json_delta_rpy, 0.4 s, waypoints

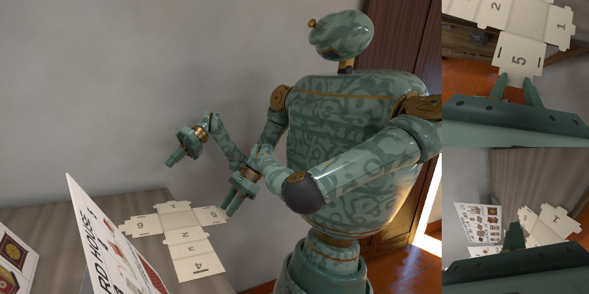R 531 -243 932, 78 24 -58, -49 -36 -79, 0. L 366 -131 796, 53 -3 -85, -4 -100 1, 35. Base. Camera 730 527 1205, -43 -87 -26, -90 43 7

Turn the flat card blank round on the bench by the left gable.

{"right": {"position": {"x": 0.1, "y": 0.3, "z": -0.1}}, "left": {"position": {"x": 1.6, "y": 41.9, "z": -0.2}, "rotation": {"roll": 0.5, "pitch": 0.3, "yaw": 1.1}, "grip": 0.27}, "base": {"forward": 0.0, "left": -0.1, "turn_left": 0.0}}
